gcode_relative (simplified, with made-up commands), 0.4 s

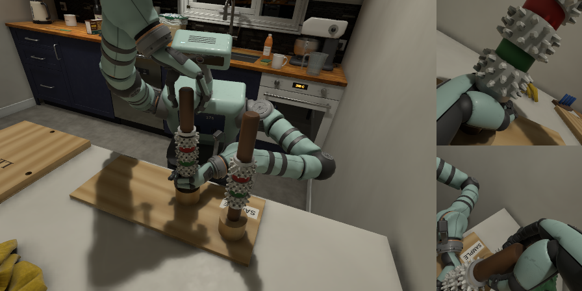R 577 18 1164, -4 2 -100, 13 99 1, 37, tips 12 14 104, 18 64 106, 4 64 105. L 567 -28 956, 0 -99 -16, -100 0 0, 0, tips 18 -51 90, 19 -32 64, 5 -27 62. Base. Camera 1020 103 1360, -84 -3 -54, -8 99 8

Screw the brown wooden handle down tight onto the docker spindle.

T1 G91 G1 X-0.7 Y-0.1 Z-0.8 A-0.1 B-0.3 C1.5 S37.4
